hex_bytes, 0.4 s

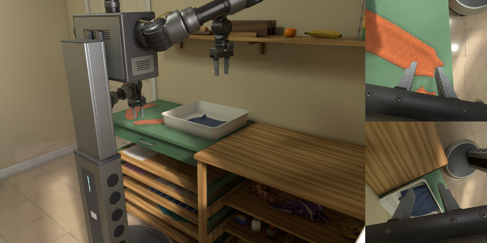R 176 298 1509, 0 100 0, -82 0 -57, 48. L -310 652 1955, 2 100 4, -92 3 -40, 39. Base. Camera 704, -1 34 94, 100 4 0

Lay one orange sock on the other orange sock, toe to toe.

8008008008008008008F47F18508FE7BB853743A53800800800
